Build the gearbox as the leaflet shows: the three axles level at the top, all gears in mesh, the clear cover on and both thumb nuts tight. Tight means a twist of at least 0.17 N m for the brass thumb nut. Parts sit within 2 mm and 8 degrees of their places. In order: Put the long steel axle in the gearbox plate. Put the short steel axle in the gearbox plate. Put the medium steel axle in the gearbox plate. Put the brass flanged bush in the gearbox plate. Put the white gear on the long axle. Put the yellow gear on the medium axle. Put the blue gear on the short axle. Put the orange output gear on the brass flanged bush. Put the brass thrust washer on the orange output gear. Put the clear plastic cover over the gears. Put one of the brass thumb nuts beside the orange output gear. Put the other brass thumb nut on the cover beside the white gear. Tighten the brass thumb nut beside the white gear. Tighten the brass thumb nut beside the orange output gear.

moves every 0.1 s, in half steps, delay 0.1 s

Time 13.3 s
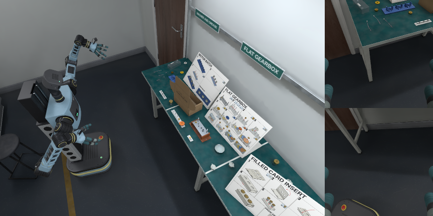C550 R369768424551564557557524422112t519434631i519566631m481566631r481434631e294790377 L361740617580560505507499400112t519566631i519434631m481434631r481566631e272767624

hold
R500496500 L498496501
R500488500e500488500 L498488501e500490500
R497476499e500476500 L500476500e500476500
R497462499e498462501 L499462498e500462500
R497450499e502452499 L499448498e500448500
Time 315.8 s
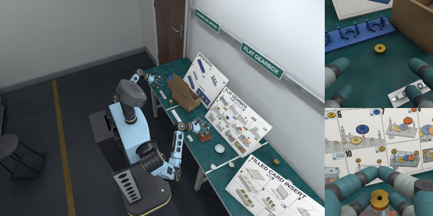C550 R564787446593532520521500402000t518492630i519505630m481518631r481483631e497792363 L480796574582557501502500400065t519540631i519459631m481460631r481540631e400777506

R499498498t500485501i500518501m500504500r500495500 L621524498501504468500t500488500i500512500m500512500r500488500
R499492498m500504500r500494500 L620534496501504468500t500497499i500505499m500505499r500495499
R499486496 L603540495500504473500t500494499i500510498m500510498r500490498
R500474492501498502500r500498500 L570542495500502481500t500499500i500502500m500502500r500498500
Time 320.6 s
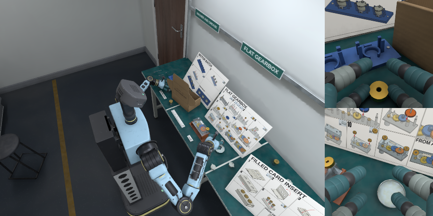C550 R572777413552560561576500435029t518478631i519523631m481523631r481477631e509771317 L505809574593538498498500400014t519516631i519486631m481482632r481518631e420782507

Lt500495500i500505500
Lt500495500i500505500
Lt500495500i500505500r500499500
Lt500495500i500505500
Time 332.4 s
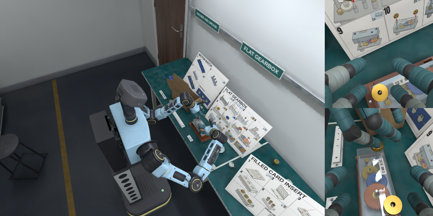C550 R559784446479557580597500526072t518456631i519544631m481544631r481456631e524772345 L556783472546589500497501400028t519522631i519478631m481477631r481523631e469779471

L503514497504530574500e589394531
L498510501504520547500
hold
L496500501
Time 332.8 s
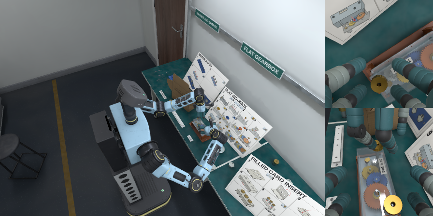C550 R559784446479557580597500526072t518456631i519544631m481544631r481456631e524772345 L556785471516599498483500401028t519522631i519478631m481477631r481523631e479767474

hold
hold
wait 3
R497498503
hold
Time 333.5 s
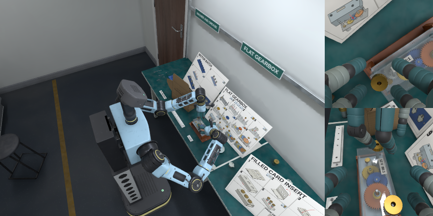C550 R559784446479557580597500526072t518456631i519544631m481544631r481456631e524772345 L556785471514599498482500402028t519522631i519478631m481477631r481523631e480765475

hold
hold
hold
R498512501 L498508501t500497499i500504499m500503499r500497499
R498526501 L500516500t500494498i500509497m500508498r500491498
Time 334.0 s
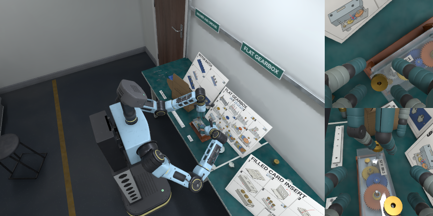C550 R559784447479557580597500526072t518456631i519544631m481544631r481456631e524772345 L556785471514599498482500402027t519522631i519478631m481478631r481522631e480766475

R496540501498500501500 L500522500t500498499i500503499m500503499r500497499
R496544501 L498522501t500501501i500498501m500499501r500501501
R496540501 L498520501t500503501
R498534501 L496516501i500497501
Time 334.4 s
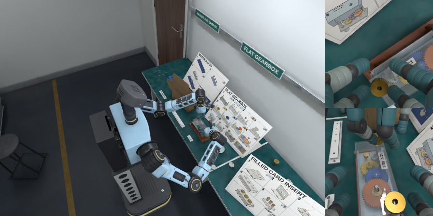C550 R559790447479557579597500526072t518456631i519544631m481544631r481456631e523773345 L556788471514599498482500402023t519520631i519481631m481481630r481519630e480766474

R498522501
L496506501
L498502501
hold
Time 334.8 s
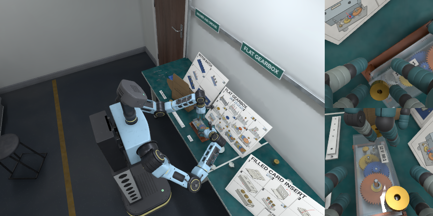C550 R559793447479557579597500526072t518456631i519544631m481544631r481456631e522774345 L556790471514599498482500402026t519521631i519479631m481479631r481521631e479767474

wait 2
Rm500485500r500515500
Rr500514500
Rm500486500r500514500
Rm500487500r500512500
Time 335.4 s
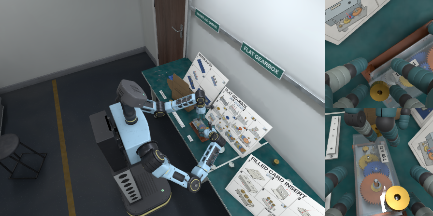C550 R559793447479557579597500526072t518456631i519544631m481535632r481465631e522774345 L556790471514599498482500402026t519521631i519479631m481479631r481521631e479767474

Rm500486499r500513500
Rm500486498
Rr500513499
Rm500487498r500513498
hold
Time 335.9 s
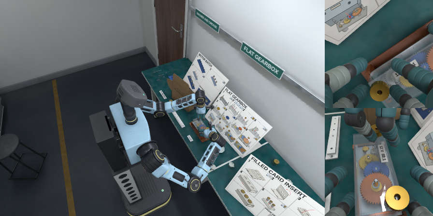C550 R559793447479557579597500526072t518456631i519544631m481533632r481465633e522774345 L556790471514599498482500402026t519521631i519479631m481479631r481521631e479767474

hold
L497498499500506500500t500495500i500505500m500505500r500494500
L497498497500518500500
L495498491500556500500t500495500i500505500m500505500r500497500
L492500488500596500500t500499500i500501500m500502500r500497499
L487500485500626500500t500498499i500505498m500506498r500492497
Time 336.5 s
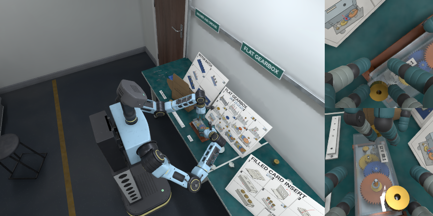C550 R559793447479557579597500526072t518456631i519544631m481533632r481465633e522774345 L556790470513599497473500404017t519516631i519483631m481482632r481519632e479767475

L483500486500642500500t500495497i500509496m500511495r500487495
L482498489498648501500t500492497i500513495m500515494r500484494
L479498492498650501500i500510496m500515494
L476498497498652501500
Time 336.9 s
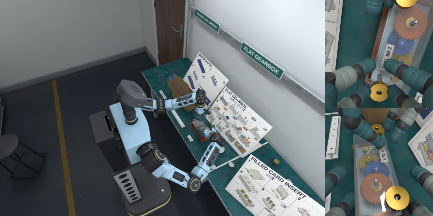C550 R559793447479557579597500526072t518456631i519544631m481533632r481465633e522774345 L554790467507599488412500453001t519510628i519493627m481483631r481518631e480764481

L475498501500652500500i500502499e510462539
L477498505500652500500e510446553
L478498509500652500500e512430563
L480498515499652503500r500484494e511420562
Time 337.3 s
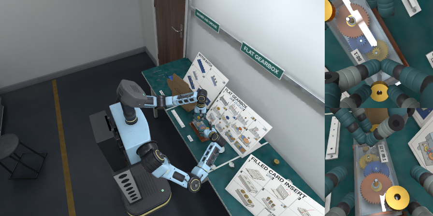C550 R559793447479557579597500526072t518456631i519544631m481533632r481465633e522774345 L551790467496599488405500532000t519509628i519495627m481484631r481518631e481758488

L483498518499650503500e512428544
L486498521499650503500e510444526
L491498524498650501500
L495498525500652500500
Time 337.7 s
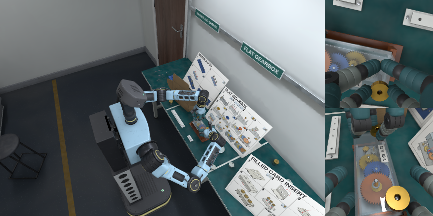C550 R559793447479557579597500526072t518456631i519544631m481533632r481465633e522774345 L548790469488599493449500586000t519509628i519495627m481484631r481518631e482750493

L499498523500652500500
L503500522502652499500
L506498519502644499500
L507498515502606499500
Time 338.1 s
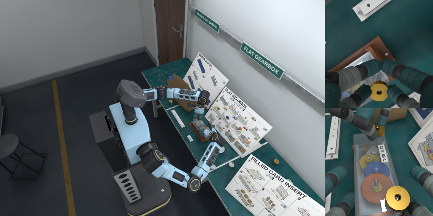C550 R559793447479558579597500526072t518456631i519544631m481533632r481465633e522774345 L548790473487599505537500593000t519509628i519495627m481483631r481517631e483745495

L504498507500564500500
L503498503500528500500
hold
hold
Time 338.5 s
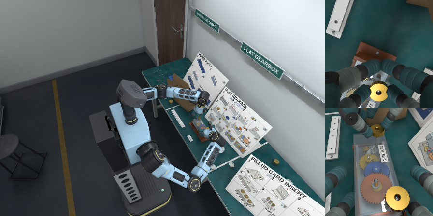C550 R559793447479558579597500526072t518456631i519544631m481533632r481465633e522774345 L548790475490599509567500574000t519509628i519495627m481483631r481517631e482744496

hold
L499498498500494500500
L497498497500482500500t500503501i500497501m500510496r500490496
L495498491500444500500t500508502i500490503m500502499r500498499
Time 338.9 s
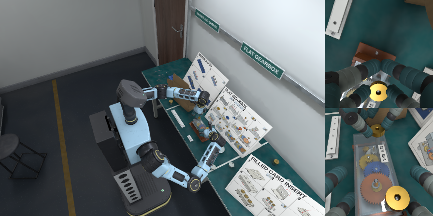C550 R559793447479558579597500526072t518456631i519544631m481533632r481465633e522774345 L548790475489599509568500574000t519509628i519495627m481483631r481517631e483744496

L491498486501404497500t500511503i500485504m500497500r500504500
L492498482501372497500t500509502m500497500r500504500e501510491
L494500481500356500500m500497500r500504500e499502498
L496500480500350500500i500496501e498502501
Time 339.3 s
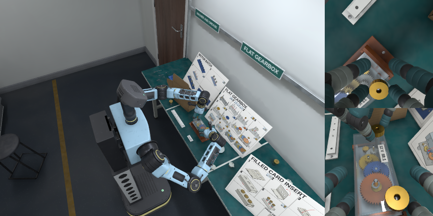C550 R559793447479557579597500526072t518456631i519544631m481533632r481465633e522774345 L548790473487599504525500597021t519520631i519482630m481480631r481520631e483746495

L500500481498350501500t500501500r500501500e496508501
L504498480498350501500
L507498483498350501500r500499500
L512500486500348500500
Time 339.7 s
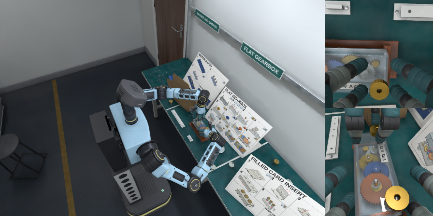C550 R559793447479557579597500526072t518456631i519544631m481533632r481465633e522774345 L548790469488599493448500585025t519521631i519479631m481479631r481522631e482747495

L515500489500348500500
L517500493500350500500
L517498495499350498500
L516498499499350498500e490524501
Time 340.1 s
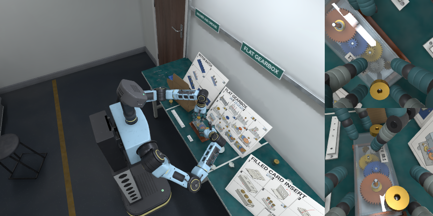C550 R559793447479557579597500526072t518456631i519544631m481533632r481465633e522774345 L551790467497599487402500521025t519521631i519479631m481479631r481521631e481751495

L518498505499348498500e492520500
L516498510497348499500
L514498512497350499500
L511500515499350498500
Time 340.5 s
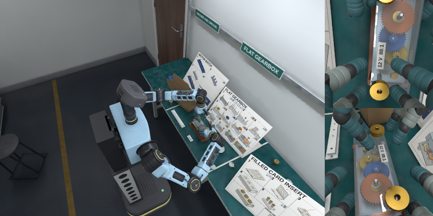C550 R559793447479557579597500526072t518456631i519544631m481533632r481465633e522774345 L555790468508599489418500443025t519521631i519479631m481479631r481521631e479754495

L510500518500350500500
L506500519500350500500
L502498520500350500500
L496498520501350497500e504512478
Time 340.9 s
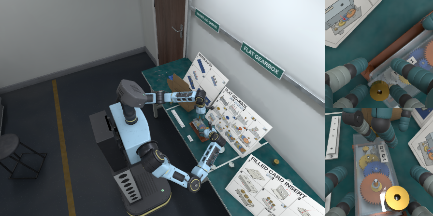C550 R559793447479558579597500526072t518456631i519544631m481533632r481465633e522774345 L557790471513599497484500401025t519521631i519479631m481479631r481521631e479758493

L491498519501356497500e505510477
L492498513502394499500
L494500508500438500500
hold
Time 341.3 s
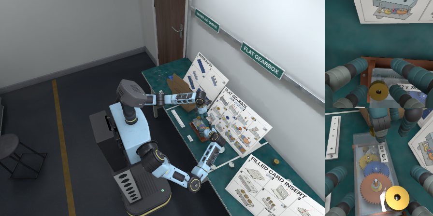C550 R559793447479557579597500526072t518456631i519544631m481533632r481465633e522774345 L556790474512599507554500416025t519521631i519479631m481479631r481521631e479760489

hold
hold
hold
L497498499502506499500t500495500i500505500m500505500r500495500
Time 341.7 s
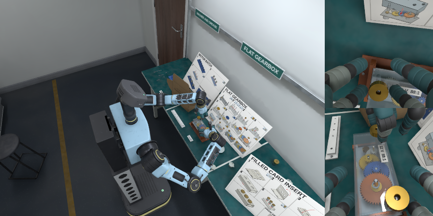C550 R559793447479557579597500526072t518456631i519544631m481533632r481465633e522774345 L556790474511599508557500418025t519521631i519479631m481479631r481521631e479760489

L499498496502518499500
L500498494500554500500t500495500i500505500m500505500r500495500
L502498487500594500500t500499500i500501500m500502500r500498500
L501500483500626500500t500498499i500505498m500507498r500493498
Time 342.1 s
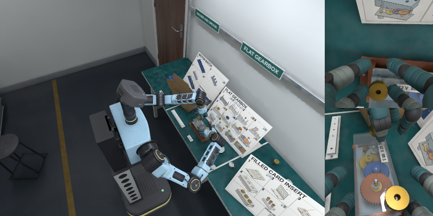C550 R559793447479557579597500526072t518456631i519544631m481533632r481465633e522774345 L556790473512599506544500410016t519516631i519484631m481481632r481519632e479760489

L498500480500642500500t500495497i500510496m500512495r500488495
L496500480500648500500t500492497i500513495m500515494r500485494
L492498482498650501500e500478521
L486498483498650501500t500497499i500505498e502474520
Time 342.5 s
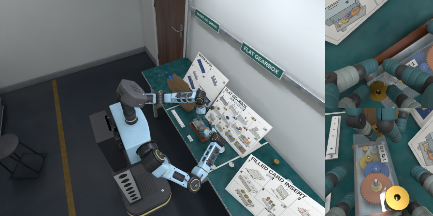C550 R559793447479557579597500526072t518456631i519544631m481533632r481465633e522774345 L556790470513599497471501404000t519510628i519493627m481483631r481516631e479758492

L483498486498650501500
L482498489498650501500
L479498492498650501500
L478498496498652501500
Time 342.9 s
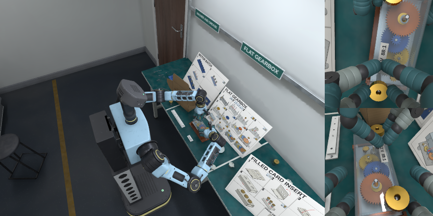C550 R559793447479557579597500526072t518456631i519544631m481533632r481465633e522774345 L554790467506599488411500454000t519509628i519495627m481483631r481517631e479755495

L477498501498652501500
L478498505500652500500
L480498509500650500500
L481498512500650500500
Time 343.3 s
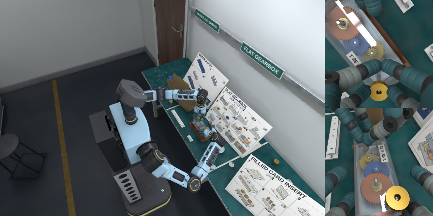C550 R559793447479557579597500526072t518456631i519544631m481533632r481465633e522774345 L550790467494599488409500542000t519509628i519495627m481483630r481517631e481750495

L484498516500650500500
L487498519500652500500
L490498520500652500500
L494498521500652500500e509470501
